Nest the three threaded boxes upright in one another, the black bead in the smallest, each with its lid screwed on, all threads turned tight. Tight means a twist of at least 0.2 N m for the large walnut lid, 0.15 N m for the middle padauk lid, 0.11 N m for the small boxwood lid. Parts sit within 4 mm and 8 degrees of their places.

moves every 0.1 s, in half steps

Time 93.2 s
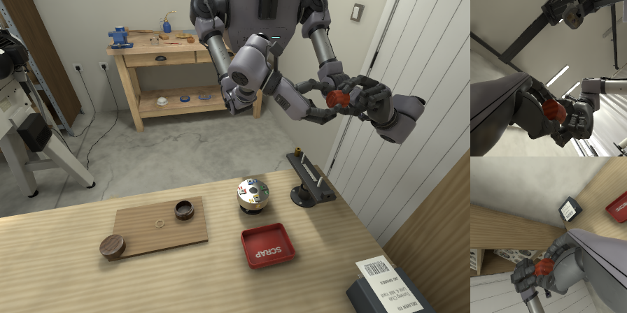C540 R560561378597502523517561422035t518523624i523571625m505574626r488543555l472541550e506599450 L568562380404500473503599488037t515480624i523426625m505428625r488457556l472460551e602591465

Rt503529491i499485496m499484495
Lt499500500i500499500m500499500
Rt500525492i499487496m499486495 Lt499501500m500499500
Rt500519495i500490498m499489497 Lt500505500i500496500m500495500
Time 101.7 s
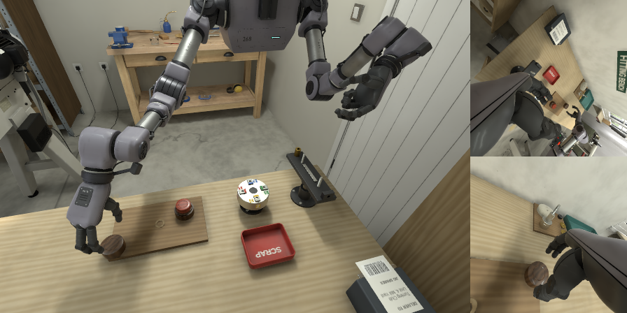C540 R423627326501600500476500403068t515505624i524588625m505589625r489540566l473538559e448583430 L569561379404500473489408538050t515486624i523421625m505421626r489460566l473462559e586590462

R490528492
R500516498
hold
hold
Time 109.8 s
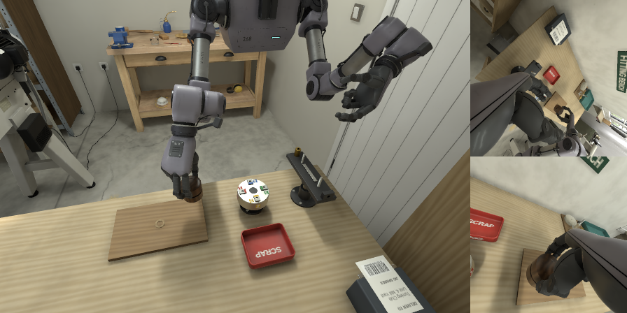C540 R474613356508599508483510402050t514514624i523578625m505579625r488543555l472540551e468603445 L569561380404500473490408538068t515495624i524412625m505412626r489460566l473462559e586590462

R591444504520434476500
R591446508514434471500
R590450512508434468500
R589452517503434467500
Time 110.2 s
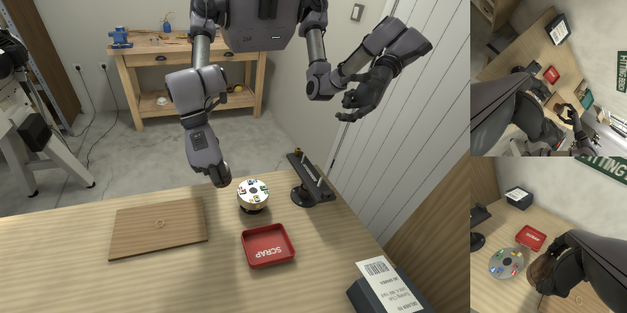C540 R494601359518595525533518407050t514514624i523578625m505579625r488543555l472540551e470596436 L569561380404500473490408538068t515495624i524412625m505412626r489460566l473462559e586590462

R591454516499436464500
R587462519496440460500
R586470521491440457500
R582482522487444454500
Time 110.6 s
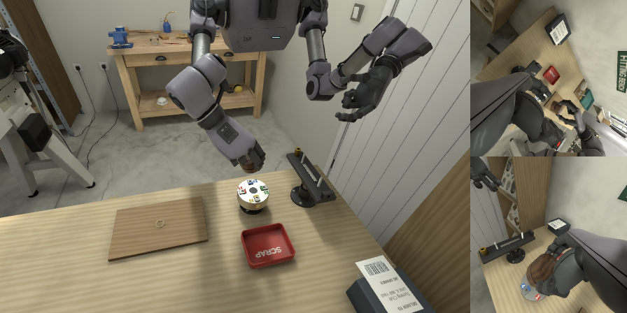C540 R511594363528590533569505428050t514514624i523578625m505579625r488543555l472540551e471591431 L569561380404500473490408538068t515495624i524412625m505412626r489460566l473462559e586590462

R578492521482448451500
R574500524479452447500
R570502523479456445500
R564500522476460444500
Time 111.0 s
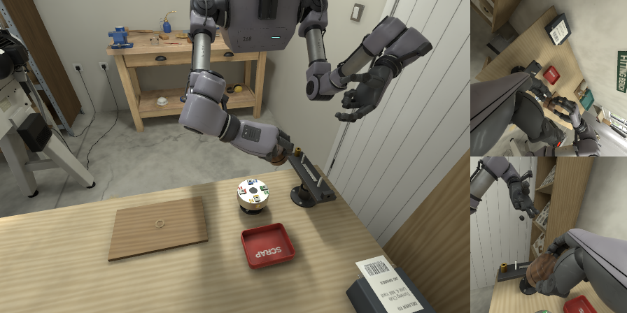C540 R529592368548581535586464465050t514514624i523578625m505579625r488543555l472540551e472592432 L569561380404500473489408538068t515495624i524412625m505412626r489460566l473462559e586590462

R557498519472466440500
R550498516471472438500
R544496516471476436500
R537478513471480435500
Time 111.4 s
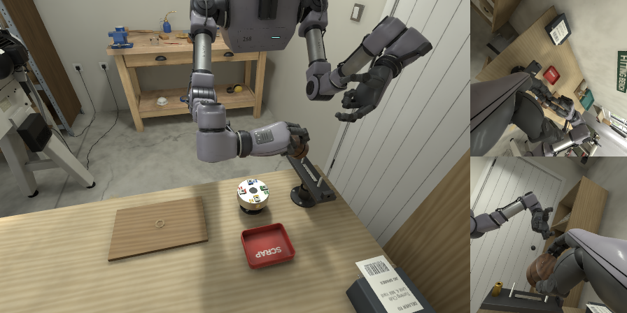C540 R541591372571561534566425495050t514514624i523578625m505579625r488543555l472540551e474592432 L569561380404500473489408538068t515495624i524412625m505412626r489460566l473462559e586590462

R528458509471486435500
R515434505473494436500
R507414505472498434500
R505410503475500436500
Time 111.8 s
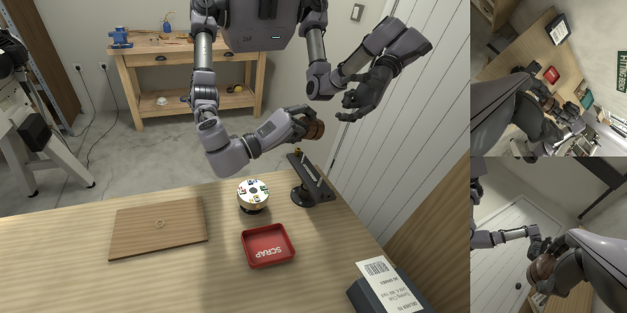C540 R546576374592528529524404516050t514514624i523578625m505579625r488543555l472540551e476589429 L569561380404500473490408538068t515495624i524412625m505412626r489460566l473462559e586590462

R509412502473500438500
R522440506468498453500
R535466509463498469500
R543486512464498481500
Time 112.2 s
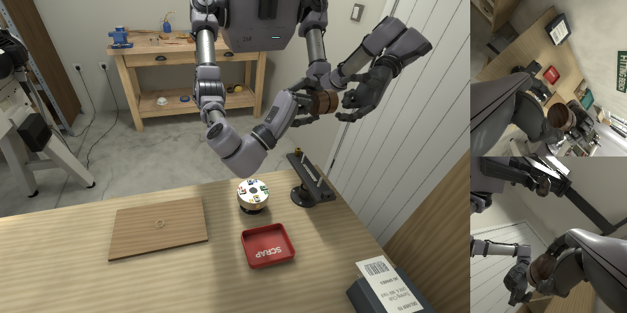C540 R549562375596501527491407535050t514514624i523578625m505579625r488543555l472540551e483581425 L569561380404500473490408538068t515495624i524412625m505412626r489460566l473462559e586590462

R543496512465500489500
R541500510472500493500
R536500509481500496500
R524500505489500498500
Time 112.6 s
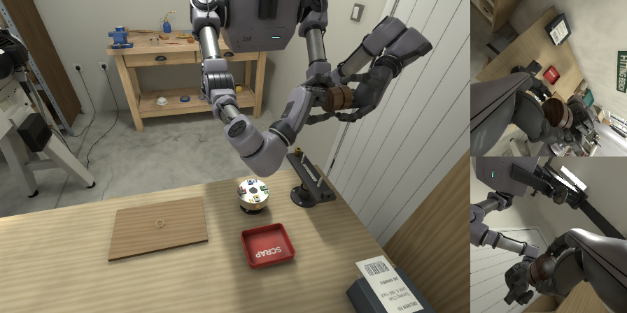C540 R559561377596499528483419556050t514514624i523578625m505579625r488543555l472540551e490574421 L569561380404500473490408538068t515495624i524412625m505412626r489460566l473462559e586590462

R507500503496500501500
hold
hold
hold
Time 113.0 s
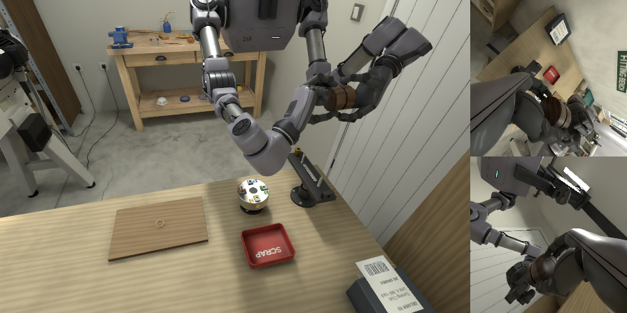C540 R560561378596499528483420558050t514514624i523578625m505579625r488543555l472540551e491574421 L569561380404500473490408538068t515495624i524412625m505412626r489460566l473462559e586590462

R504500497 L500500498t500498500i500502500m500502500
R505500497 L499500496t500494500i500505500m500505500
Lt500491500i499508500m500509500
Lt500489500i499510500m500510500
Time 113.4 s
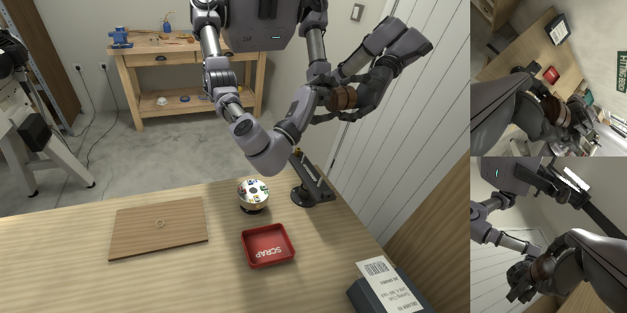C540 R560561377596499528483420558050t514514624i523578625m505579625r488543555l472540551e491572421 L569561379404500473489408538058t515490624i524416625m505417626r489460566l473462559e586590461

Lt500494500i499511500m500511500
R500498500506500501500 L500502500494500499500t501495500i500501500m500501499
R500500500536500509500 L498500500464500491500t502482498i500505499m500506498r500499498l500500498
R500502500571500518500 L498500502431500481500t502469494i499510498m500510496r500500497
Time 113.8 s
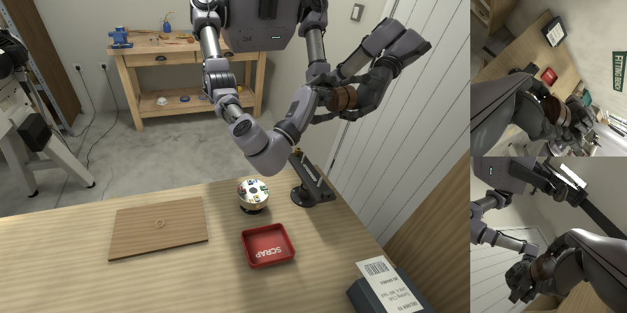C540 R561561377596499528485414549050t515513624i523578625m505579625r488543555l472540551e490576423 L569561379404500473487413547052t516488625i523420625m505421625r489460565l473462559e585592463

R498502502597500525500 L497502505405500474500t501468493i499514498m500513496r500500497l500500497
R500500502608500529500 L498502502392498471500t501468492i499518497m500517496r500500497
R500500502608500527500 L498500502392498473500i499519497r500500497l500500498
R500500502603502526500 L498500502397498474500r500500497l500500498
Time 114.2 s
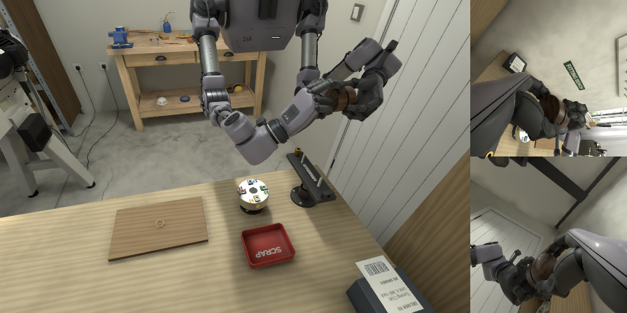C540 R561561377596501528507402480050t514513624i523578625m505579625r488543555l472540551e485598440 L569561380404500473475469592050t514485624i524420625m505421625r489460561l473462556e579603476

R500500502599502525500 L498500502401498475500m500518495r500500497l500500498
R500500502590502523500 L498500502410498477500
R500500500588502521500 L500500500412500479500r500499497l500499498
R502498500586504521500 L500500500414500479500
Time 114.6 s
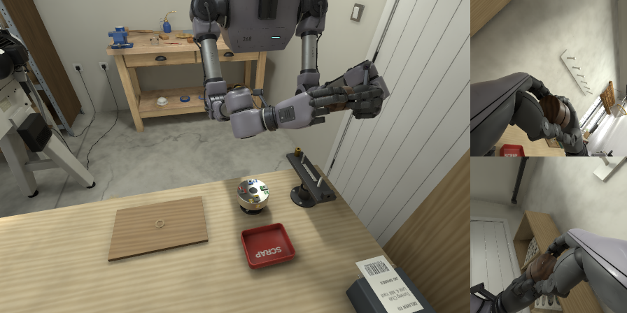C540 R560561378596500528522440424050t514513624i523578625m505579625r488543555l472540551e488608455 L568561380404500473476539589050t514486624i523421625m505421625r488459558l473462554e585608484

R502496500586504523500 L500502498414500477500
R502496500588502523500 L500502500412500477500t504468492i499517497m500517496r500499499l500499498
R502498498591500525500 L500502498410500477500
R502496500591500525500 L500502498409500475500
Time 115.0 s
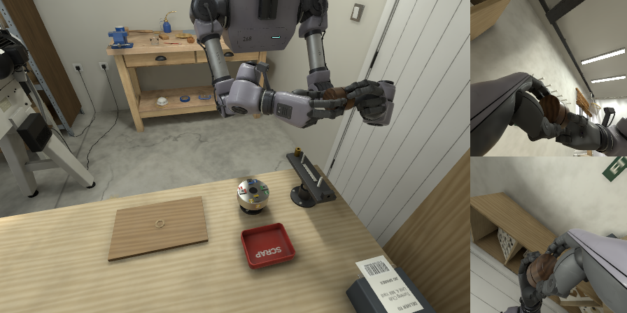C540 R560561378596499527527502404050t513514624i523578625m505579625r488543555l472540551e499607458 L568562380404500473487587547050t515486624i523420625m505421625r488458556l472461551e596604479

R502496500600500529500 L500502498399500473500
R502496500606498530500 L502502498392500471500
R502496498604498530500t506532492 L502502498394500470500
R500494498595498528500 L500502498402502471500
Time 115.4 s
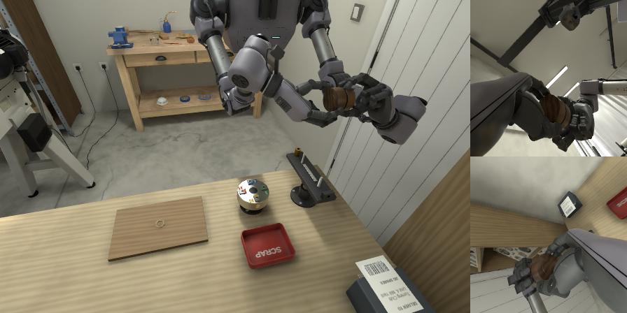C540 R561561377596500526518571432050t514514624i523579625m505580625r488543555l472540551e504597446 L569562380404499471506596475050t516485624i524420625m505421626r488458556l472461551e603587462

R500496500565500520500 L498502500434502478500
R498496500526500509500 L498504502473502489500
R499500504 L499508504
Lt501469492i499519497m500518495r500499500l500499500
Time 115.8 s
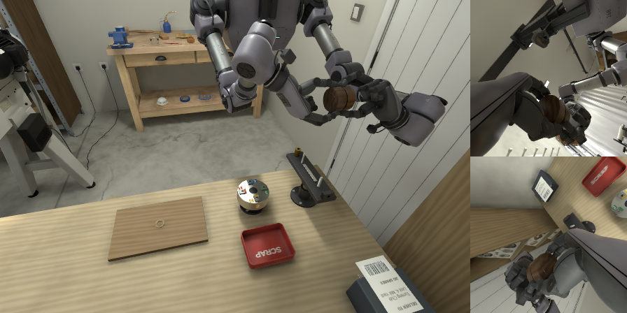C540 R560561378597501526511589456050t515515624i523579625m505580625r488543555l472540551e504591440 L569561380404498472514584447050t515485624i524420625m505421626r488458556l472461551e604576455

L500502500502502498500t501472494i499517498m500516496
L500504500t500487498i499508499m500507498
Lt501500500i500499500m500501500r500501500l500501500
Lt501501500m500500501
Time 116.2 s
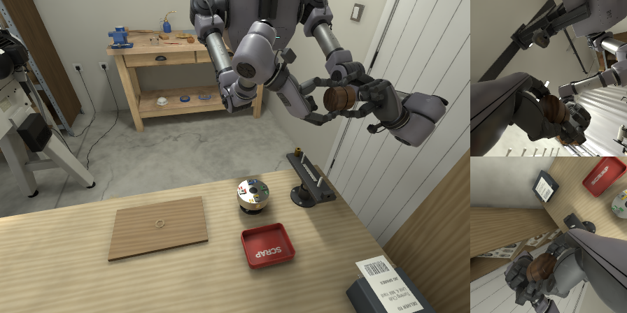C540 R561561378596501526511589456050t515515624i523579625m505580625r488543555l472540551e504591440 L569561380404499472514584447052t515485624i524418625m505419626r488457556l472460551e605576455

Lm500501500
Lt500501500i500501500m500500499
Lt500502500i500499500m500500499
Lt500506500i500496500m500496500r500500502l500500501
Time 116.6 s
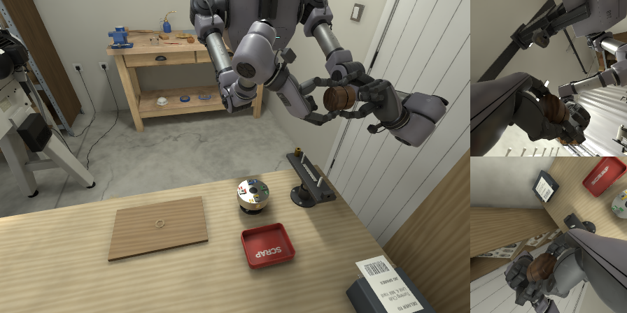C540 R561561378596501526511589456050t515515624i523579625m505580625r488543555l472540551e504591440 L569561380404499472514584448056t515487624i524415625m505416626r488458556l472461551e605576455

Lt500507500i501494500m500495500r500501505l500501504
Lt500505500m500495499r500502506l500501504
Lt500502500i500499500m500498499r500502506l500501505
R500502500476500493500 L498500500526500507500i500502500m500501500r500501505l500501505
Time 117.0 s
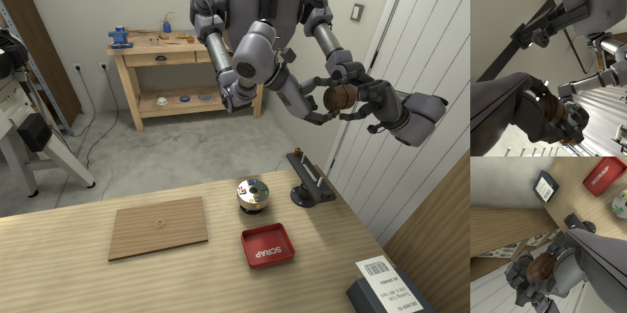C540 R561560377596501526512588454050t516514624i523579625m505579625r488543555l472540551e504591440 L569562379404500472514585449067t515493624i524411625m505412625r489460563l473462556e605576455

R500502500439500482500t502531493 L498500500560500516500t500499500i500503500m500503500
R500504502411500475500 L499504504588500523500i500503500
R500502502394500470500 L501500504608500529500m500501500r500500501l500500501
R500500500394500470500 L500498502608500531500
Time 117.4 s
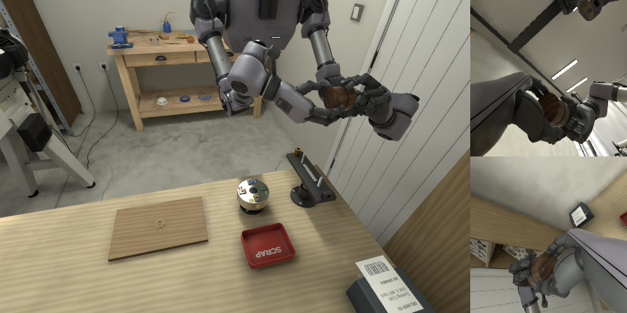C540 R561561378596501528525537411050t514514624i523579625m505579625r488543555l472540551e503601451 L568562380404501473497599514063t515492624i524414625m505414625r489460566l473463559e601594469

R498502500400502471500 L500498502600498529500
R498500498407502472500 L500498500593498526500
R498502500411502473500 L500496502589498527500
R500502500415502474500 L500496502587498525500
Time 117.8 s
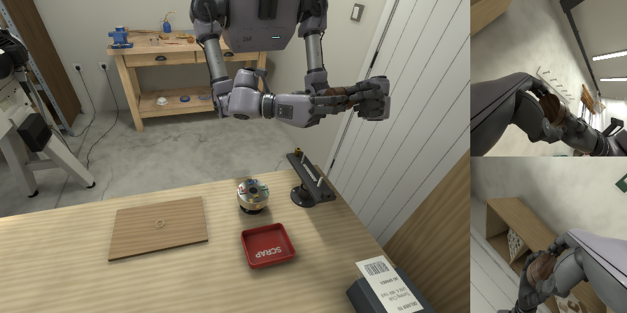C540 R561561378596500527527476407050t514514624i523579625m505579625r488543555l472540551e495608458 L568562380403501474482572567063t515492624i524414625m505414625r489460566l473463559e593607482

R500502498415502474500 L500494500584498524500
R499502496416500476500 L502496498586496523500
R499500496416500476500 L500496498586498523500
R500498498411500475500 L502496498589498525500
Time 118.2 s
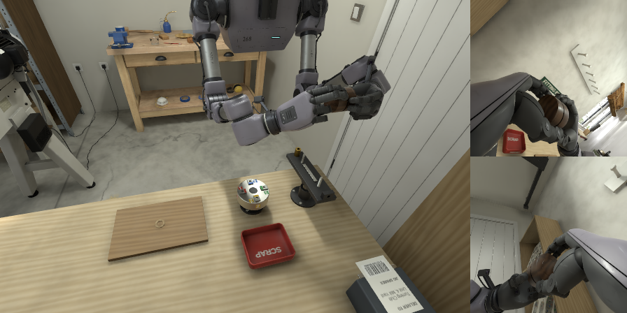C540 R561561378596500527515417446050t514514624i523579625m505579625r488543555l472540551e486606451 L568561380404499473473506596063t515492624i524414625m505414625r489460566l473463559e581608482

R498498498409500471500 L502496498593500524500
R497498496400500471500 L502498498599500527500
R499496496392500471500 L502498498608500527500
R500496498392498471500 L499500496608502527500
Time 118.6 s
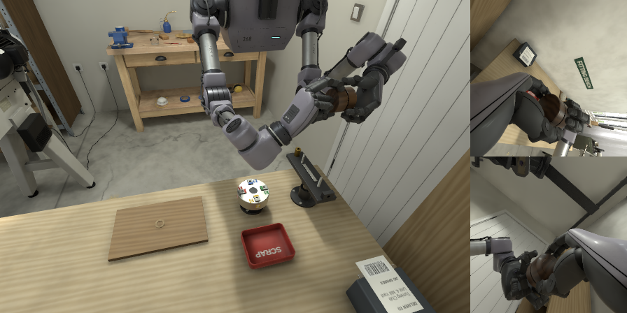C540 R561561377597499526494402518050t514514624i523578625m505579625r488543555l472540551e487592434 L569561380404499472480434572063t515492624i524414625m505414625r489460566l473463559e579600471

R498496498399498473500 L501498496599502525500
R498496502425496480500 L502498500573502518500
R499498504459496490500 L502500502538502509500
L500502500511502502500
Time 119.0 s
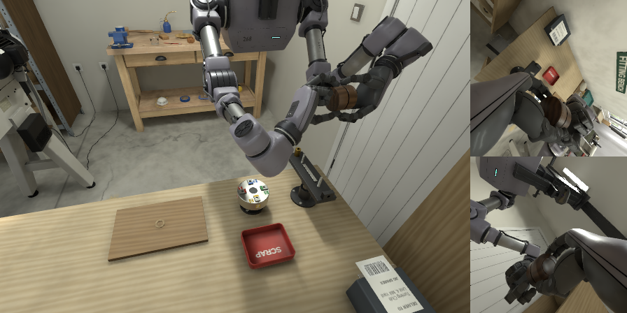C540 R561561377596498528482420558050t514514624i523578625m505579625r488543555l472540551e491572421 L569561379404500472489408538063t515492624i524414625m505414625r489460566l473463559e586590462

hold
L498498500500500500500
hold
L500500500
Lt500497500i500503500m500503500
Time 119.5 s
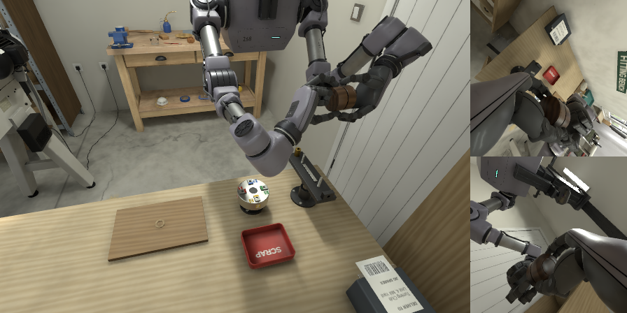C540 R561561377596499528482420557050t514514624i523578625m505579625r488543555l472540551e491572421 L569561379404500472489408537063t515492624i524414625m505414625r489460566l473463559e586590461

R500500498 L502500500t500493500i499507500m500507500
L502500502t500491500i499509500m500510500
Lt500499500i499510500m500511500
L500500500t500494500i500502500m500501500
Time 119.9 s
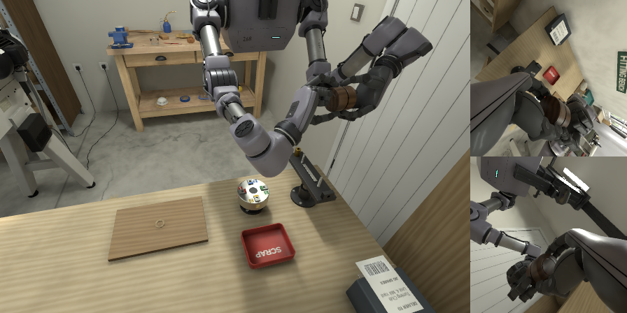C540 R561561377596499528482420557050t514514624i523579625m505579625r488543555l472540551e492571420 L569561379404500472489408537053t515489625i523421626m505422626r489460566l473463559e586590461

Lt501480497i500506499m500505498r500499498l500500498
R500500498517502505500 L498498500483500495500t502467493i499511498m500509496r500500497
R500500500549500512500 L498500500451500488500t502468493i499514498m500512496r500500497l500500497
R498502502582500520500 L498502502420500479500t502467492i499519497m500516496r500500497
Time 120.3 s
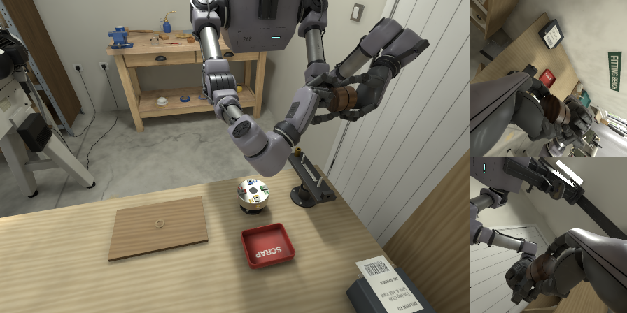C540 R561561377596499528487411544050t514513624i523578625m505579625r488543555l472540551e490578424 L569560379404500473486415551050t515485624i524420625m505421625r489460563l473463557e584593464

R498502502604500528500 L499502504397500474500t502468492r500500497l500500498
R498502502608500529500 L499500504390500471500r500500497l500500498
R500502502605502526500 L498500502394498472500m500517496r500500497l500500498
R500502500601504525500 L500500502399498473500
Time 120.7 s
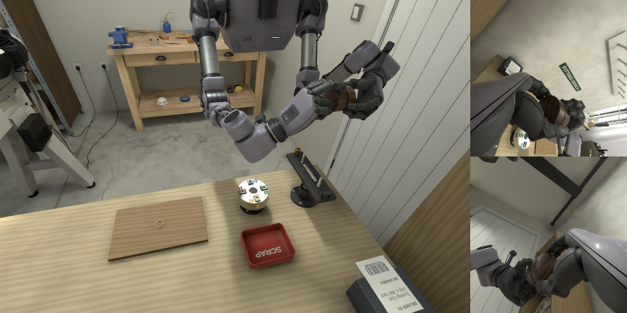C540 R561561377596500528509405471050t514514624i523578625m505579625r488543555l472540551e485600442 L569561380404500473474478594050t514485624i523420625m505421625r489460559l473463555e579604477

R500500502593502524500 L498500502405498476500r500499498l500499498
R502500500588502523500 L500500502410498477500
R500500500586502521500 L500500500414500479500
R500498500586502521500 L500502500416500478500t505468492r500499499l500499498
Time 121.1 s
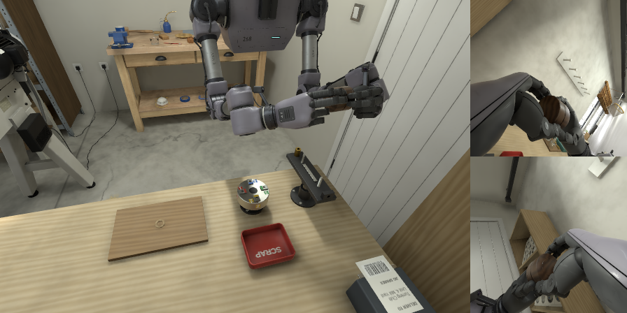C540 R560561378596500527523445420050t514513624i523578625m505579625r488543555l472540551e489608456 L568561380404501473476545586050t514485624i523420625m505421625r488459558l473462553e586608484

R500498498586502523500 L500502500414500479500
R502498498587502525500t505533492 L500502500414500479500
R504498499589500525500 L502502500410500477500m500516496r500499499l500499499
R504496499595500526500 L502500500403500475500
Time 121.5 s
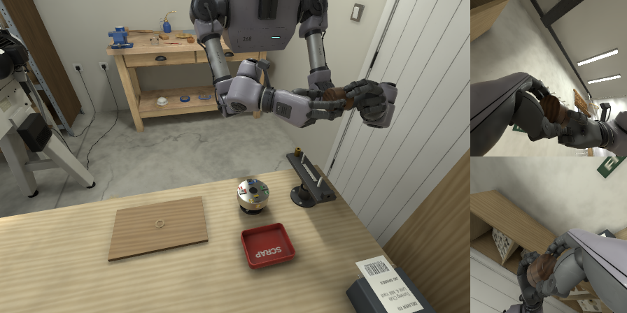C540 R560561378597500526526509404050t514513624i523578625m505579625r488543555l472540551e500606458 L568562380404500473488590541050t515485624i523420626m505421625r488458557l472461551e597603478

R504496497604498528500 L502500498396500472500
R502496498606498530500 L502502498392500471500
R500496498600498529500 L500502498398500471500
R500496500585498526500 L500502500415502474500
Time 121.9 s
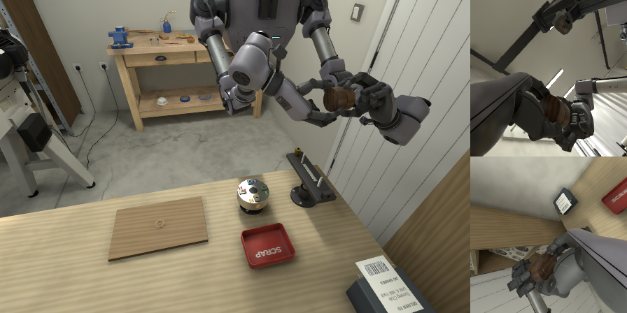C540 R561561377597500526517576438050t514514624i523578625m505579625r488543555l472540551e505596445 L569561380404498471508594467050t516485624i523420626m505421625r488457556l472460550e603585461

R498498500550498516500 L500502500452502483500
L500504500482502491500
R498500502 Lt501468492
hold
